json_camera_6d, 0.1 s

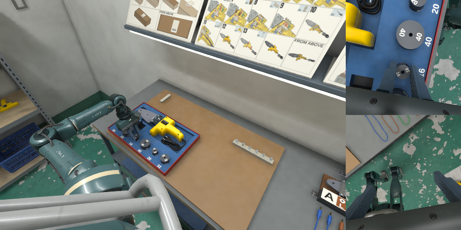R 334 356 195, 4 71 71, 46 61 -64, 110. L -187 106 892, 30 81 50, -65 56 -52, 25. Base. Camera 1561, -4 -71 -71
{"right": {"position": [0.334, 0.356, 0.195], "rotation": [0.886, -0.352, 0.303, 0.462, 0.615, -0.639], "gripper": 0.110}, "left": {"position": [-0.187, 0.106, 0.892], "rotation": [0.701, 0.169, -0.693, -0.648, 0.556, -0.520], "gripper": 0.025}, "base": [0.000, 0.000, 0.000]}

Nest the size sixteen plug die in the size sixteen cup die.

{"right": {"position": [0.334, 0.356, 0.195], "rotation": [0.886, -0.352, 0.303, 0.462, 0.615, -0.639], "gripper": 0.110}, "left": {"position": [-0.187, 0.108, 0.894], "rotation": [0.701, 0.170, -0.693, -0.648, 0.557, -0.519], "gripper": 0.014}, "base": [0.000, 0.000, 0.000]}
